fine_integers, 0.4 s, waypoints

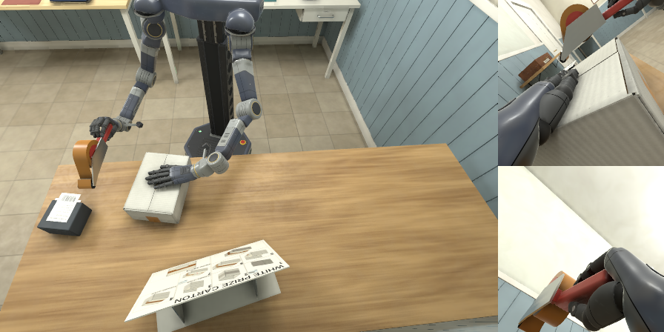R 605 -228 944, 94 33 9, -9 -3 100, 16, tips 14 28 124, 19 59 126, 4 59 125, -13 53 122, -27 55 110. L 669 102 846, 20 -43 -88, -39 79 -47, 29, tips 50 -105 74, 27 -146 94, 5 -153 102, -17 -145 97, -40 -124 84. Base. Camera 1057 523 1745, -53 -13 -84, -29 96 3
60529,-22812,94373,9682,13730,15039,1578,1440,2815,12360,1898,5873,12597,374,5914,12506,-1271,5310,12155,-2743,5511,10959,66910,10225,84598,-6594,28817,-7208,2919,5014,-10542,7380,2669,-14589,9424,472,-15333,10175,-1699,-14473,9723,-4038,-12414,8391,0,0,0

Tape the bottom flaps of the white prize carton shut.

60595,-22801,97355,9645,13715,15123,210,1867,6106,11001,1982,3426,11489,460,4955,12016,-1271,5358,12155,-2749,5504,10960,66812,10239,83504,-6656,28904,-7074,2872,5091,-10452,7431,2671,-14615,9374,422,-15114,10481,-1740,-14254,9959,-4036,-12437,8389,-28,0,-2
